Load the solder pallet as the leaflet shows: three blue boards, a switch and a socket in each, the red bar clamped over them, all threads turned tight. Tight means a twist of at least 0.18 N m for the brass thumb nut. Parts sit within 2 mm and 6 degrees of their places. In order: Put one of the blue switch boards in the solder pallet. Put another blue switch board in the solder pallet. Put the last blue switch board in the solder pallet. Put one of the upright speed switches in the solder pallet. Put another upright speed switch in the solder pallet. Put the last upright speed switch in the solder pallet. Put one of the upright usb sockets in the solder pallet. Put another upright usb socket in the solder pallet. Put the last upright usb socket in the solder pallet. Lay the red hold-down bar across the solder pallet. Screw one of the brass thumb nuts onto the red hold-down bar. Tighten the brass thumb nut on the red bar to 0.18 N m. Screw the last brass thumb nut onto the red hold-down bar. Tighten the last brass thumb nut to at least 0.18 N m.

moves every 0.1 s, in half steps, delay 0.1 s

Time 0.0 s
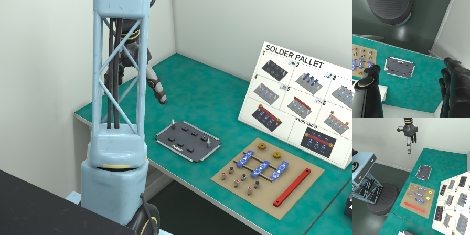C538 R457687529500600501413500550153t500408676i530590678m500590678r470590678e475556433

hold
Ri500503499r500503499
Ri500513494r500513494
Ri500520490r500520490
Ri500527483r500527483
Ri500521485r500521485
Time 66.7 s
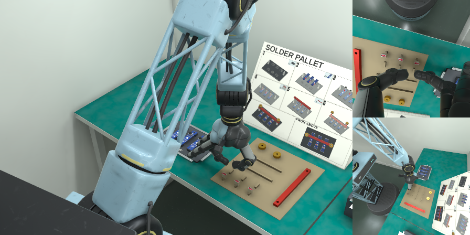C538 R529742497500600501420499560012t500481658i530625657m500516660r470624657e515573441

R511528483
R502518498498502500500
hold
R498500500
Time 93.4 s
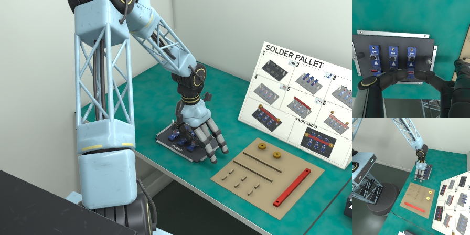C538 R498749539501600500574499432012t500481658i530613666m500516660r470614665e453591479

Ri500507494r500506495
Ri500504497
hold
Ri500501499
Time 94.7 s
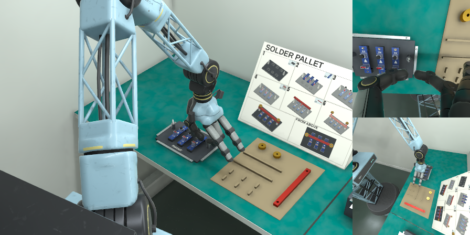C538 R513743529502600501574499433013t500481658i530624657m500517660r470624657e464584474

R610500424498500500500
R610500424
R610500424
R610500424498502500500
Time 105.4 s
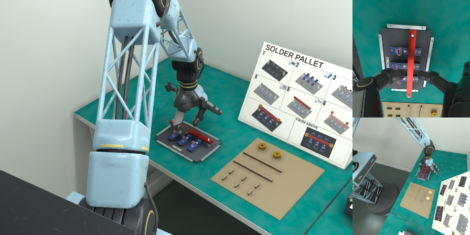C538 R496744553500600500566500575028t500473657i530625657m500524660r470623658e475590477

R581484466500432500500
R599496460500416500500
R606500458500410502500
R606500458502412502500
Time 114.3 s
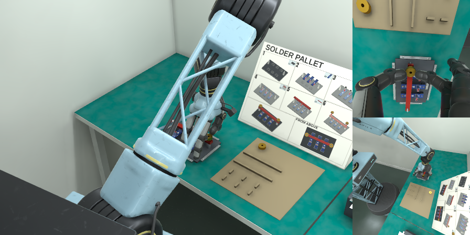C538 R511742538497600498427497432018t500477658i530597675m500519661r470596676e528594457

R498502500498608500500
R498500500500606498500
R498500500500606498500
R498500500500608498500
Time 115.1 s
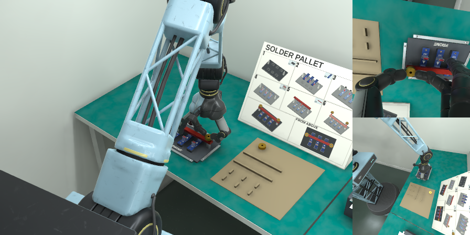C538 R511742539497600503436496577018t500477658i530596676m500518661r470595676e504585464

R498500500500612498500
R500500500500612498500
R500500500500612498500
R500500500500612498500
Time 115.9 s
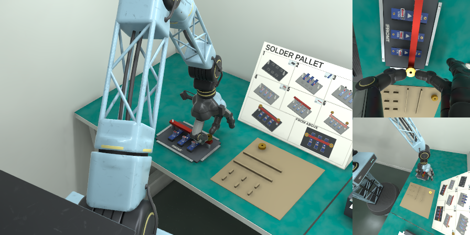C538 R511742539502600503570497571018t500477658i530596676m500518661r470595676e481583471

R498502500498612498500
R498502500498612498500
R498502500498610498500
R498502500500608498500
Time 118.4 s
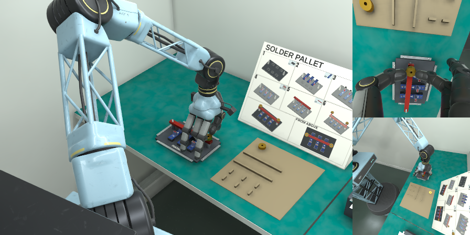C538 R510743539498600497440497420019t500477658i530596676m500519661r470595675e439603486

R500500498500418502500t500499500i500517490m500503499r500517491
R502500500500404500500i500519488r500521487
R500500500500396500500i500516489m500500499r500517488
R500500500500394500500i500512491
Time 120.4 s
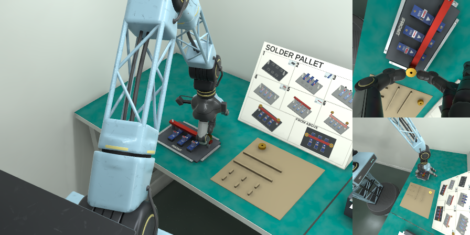C538 R510743539501600503524497597023t500476658i530624657m500522660r470625657e488583469

R500500500502390502500
R500500500502390502500
R500500498500390502500
R500500498500390502500
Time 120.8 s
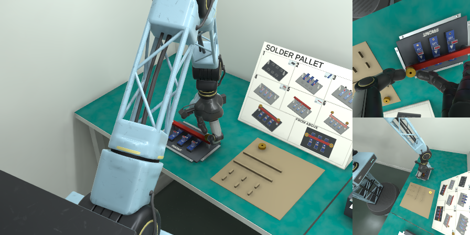C538 R510743539498600503441496581023t500476658i530624657m500522660r470625657e504585464

R500500500500390502500
R500500498500392502500
R500500500500392500500
R500500500502390500500
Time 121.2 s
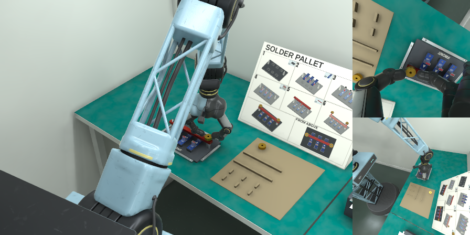C538 R510743539497600501403497526023t500476658i530624657m500522660r470625657e513588461

R502500500500390502500
R502502498500392502500
R502500500500394502500
R498500498502394500500
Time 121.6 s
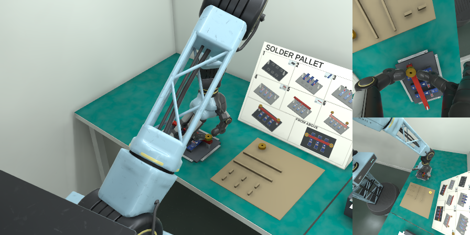C538 R511743539497600498413496452023t500476658i530624657m500522660r470625657e524593458

R500500500502396500500
R500502498500396500500
R502500500500396500500
R500500500500406500500
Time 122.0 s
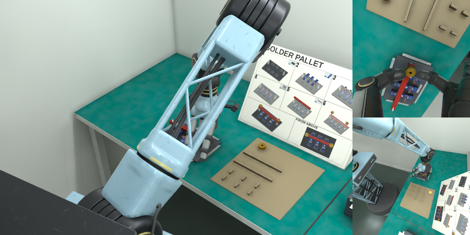C538 R511743538499600497468497405023t500476658i530624657m500522660r470625657e533598456

R500498500500444500500
R498500500500480500500
hold
hold
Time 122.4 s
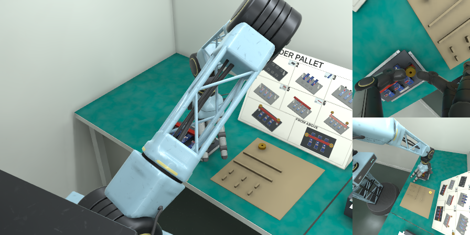C538 R511743538501600497511497401023t500476658i530624657m500522660r470625657e537601454

R502500500500504500500t500501500m500499500
R500500500500506500500t500504500m500496500
R500500500500510500500t500505500m500495500
R500500500500516500500m500495500
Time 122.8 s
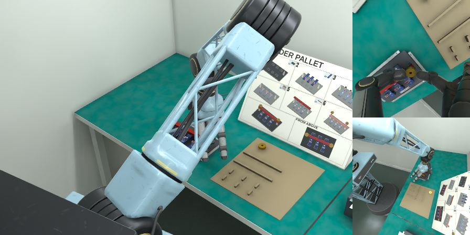C538 R511743538501600497509497400021t500477658i530624657m500521660r470625657e537601454

R500500498500536500500t500499499m500495500
R500500498500558500500t500501498m500498498
R498500498500582500500t500503498i500496504m500495497r500498502
R498500500500596500500t500505497i500493506m500493496r500493506
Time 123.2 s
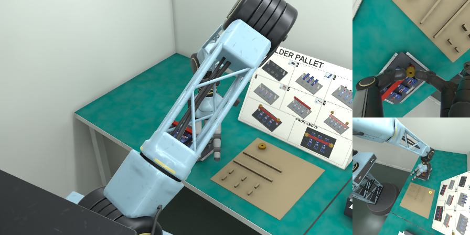C538 R511743538500600497486497401018t500477658i530624657m500518661r470625657e535599455

R498500500500604500500i500493506r500491508
R500500500500606500500t500506497i500492506m500492496r500491507
R500500500498606500500i500492506r500491506
R500500500498608500500i500492506r500494505
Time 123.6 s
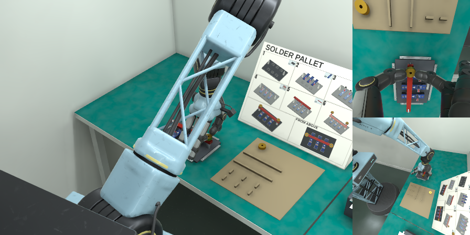C538 R511743538497600498419497441018t500477658i530616664m500518660r470613667e524593458

R500500502500610500500i500492505r500498501
R500500500500610498500i500492505
R500500500500610498500i500493504r500498501
R500500500498610500500i500493504r500495503
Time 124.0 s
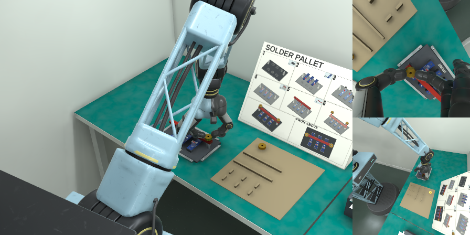C538 R511743539496600501400496504018t500478658i530607670m500518660r470608670e517589460

R500500500500610500500
R500500500500610500500i500495502r500495503
R500500500500610498500
R502500500498610500500t500505498i500497501
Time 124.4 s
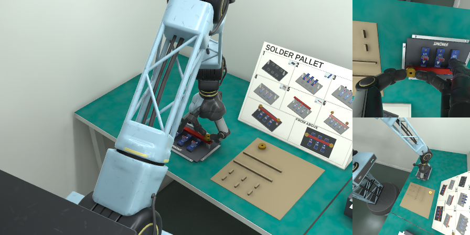C538 R510743539497600503431496572018t500478658i530600674m500518660r470603673e505585463

R502500500498610500500i500496501
R502500500498610498500
R502500498500610498500
R500500498500610498500
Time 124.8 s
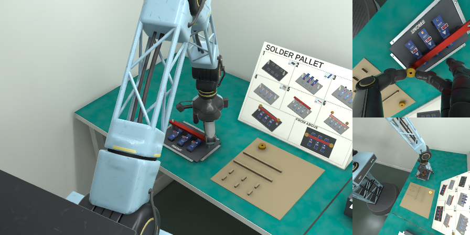C538 R510743539500600503501497600018t500478658i530594676m500518660r470602674e493583467

R502500498500610498500
R500500498498610498500
R500500498500610500500
R500500498500610500500
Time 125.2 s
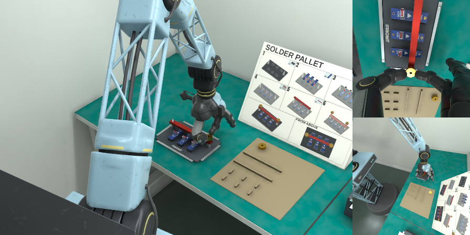C538 R511743539502600502571497571017t500478658i530594676m500518660r470602674e480584471

R500500498500610498500
R500500500500610498500
R500500500500610498500
R500500500500610500500
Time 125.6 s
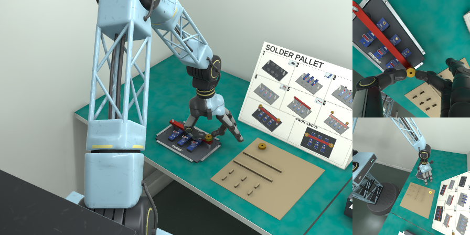C538 R511743539503600500600497501017t500478658i530594676m500518660r470602674e468586475

R500500500498610498500
R498500500500608498500
R498500500500606498500
R498500500500606500500
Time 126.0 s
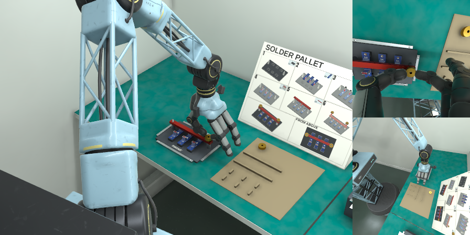C538 R511743539502600498573497431017t500478658i530594676m500519660r470602674e456591480

R500500500500604500500
R500500500500604500500e450532518
R500500500500606498500
R498500500498606498500
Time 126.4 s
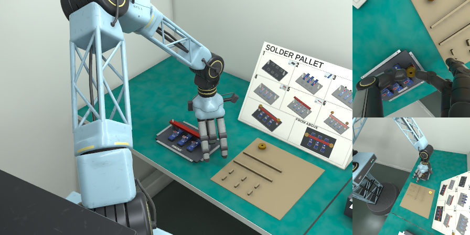C538 R511743538500600497508497400017t500478658i530594676m500519661r470602674e447597483

R500500500500602500500
R500500500500592500500
R500498500500558500500
hold
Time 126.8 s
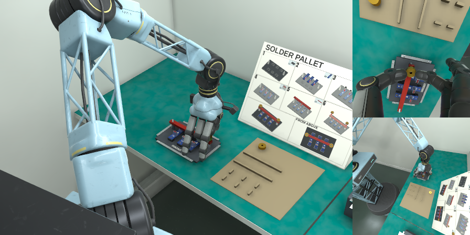C538 R510743538498600498441497419017t500478658i530594676m500519661r470602674e439602486

R500500500500502500500
hold
Rm500491495
R500498500500498500500t500502499m500496498
R500498500500496500500t500499500m500500501
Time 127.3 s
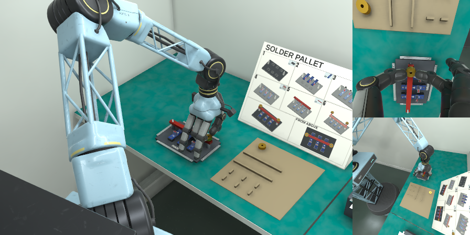C538 R510743538498600498433497426017t500478658i530594676m500519661r470602674e438603486

R500500500500492500500m500501500
R500500500500488500500
R502500498500474500500t500498500i500502499m500502500r500501499
R500500498500452500500t500498500i500516492m500503500r500512492
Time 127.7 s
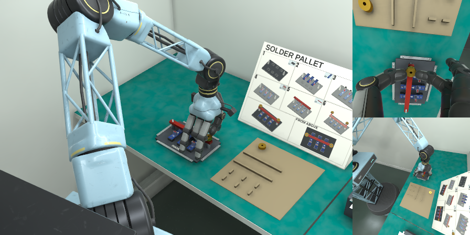C538 R510743539498600498437497422018t500478658i530594676m500519661r470602674e439603486

R500500498500426500500i500519490r500514491
R502500500500408500500i500521487m500502499r500515490
R500498500500398500500i500516489r500512490
R502498500500394500500i500511492r500509493e535474487
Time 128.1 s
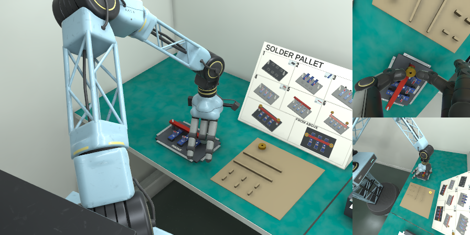C538 R510743538499600497478497402023t500476658i530613666m500522661r470615665e444599484

R500498500500394500500i500506495
R500500500498394500500r500503497
R500500502500396500500i500501499r500505496
R500500502500394502500i500503497
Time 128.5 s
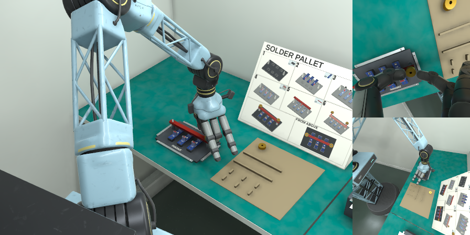C538 R511743538502600497550496413024t500476658i530623659m500522660r470621661e451594481

R500500500500392502500
R500500498500390500500
R500498500500390500500
R500498500500390502500
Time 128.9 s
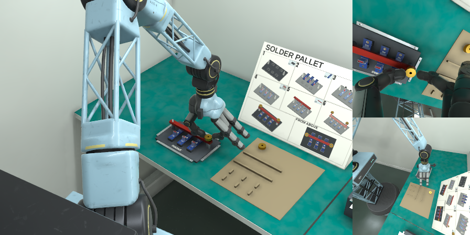C538 R511743539504600499596496471024t500476658i530622659m500522660r470623659e462588478

R502500500500390502500
R500500498500390502500
R498498500500390502500
R500498500500390502500
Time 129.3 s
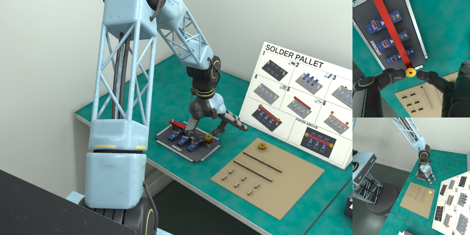C538 R511743539503600502588496546024t500476658i530622659m500522660r470623658e474585473

R500500500500392502500
R500500500500392502500
R500500500500390502500
R500500500502390502500
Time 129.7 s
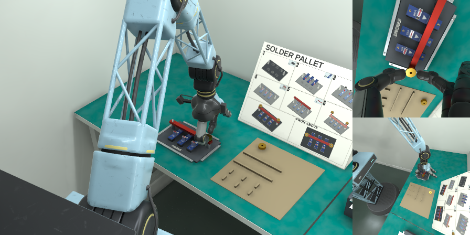C538 R510743539501600503522497597024t500476658i530622659m500522660r470623658e490583468

R500500500502390502500
R500500500500390502500
R500500498500390500500
R500500498500390502500
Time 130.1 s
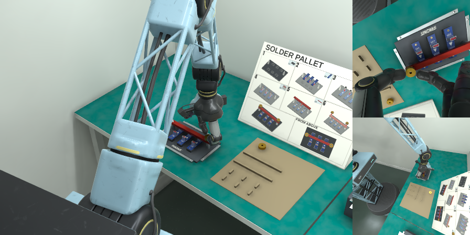C538 R510743539499600503456497590024t500476658i530622659m500522660r470623658e500584465

R500500498500390502500
R502500500500390502500
R500502500502392502500e551520486
R500500498502392502500
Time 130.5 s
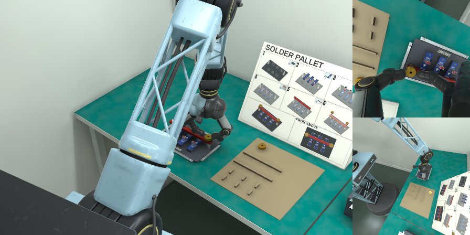C538 R511743539497600501406497533024t500476658i530622659m500522660r470623658e513587462

R500500500500390500500
R502500500500390500500
R502500500500394500500
R502500498500396502500
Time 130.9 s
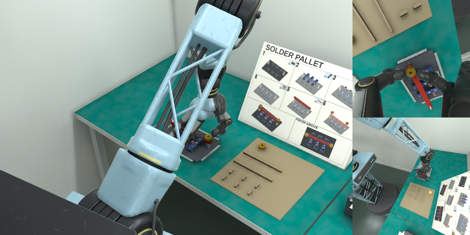C538 R511743539497600498409497458024t500476658i530622659m500522660r470623658e522592459

R500500500500396502500
R500500500500394502500
R500500500502394500500
R500500498502398500500
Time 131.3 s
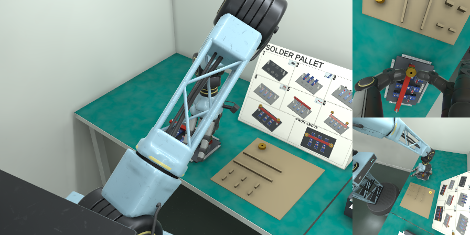C538 R511743538499600496470496405024t500476658i530622659m500522660r470623658e534599456

R500500500502428500500
R500500500500468500500
hold
hold
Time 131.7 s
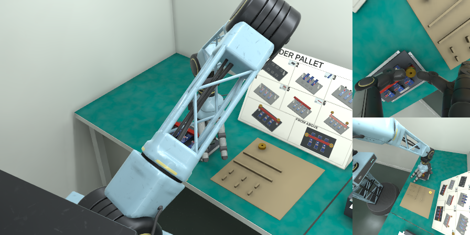C538 R511743538501600497511497401024t500476658i530622659m500522660r470623658e537601454

hold
R500500500500502500500t500503499i500503498m500497500
R500500500500504500500t500505499m500495500
R500500500500510500500
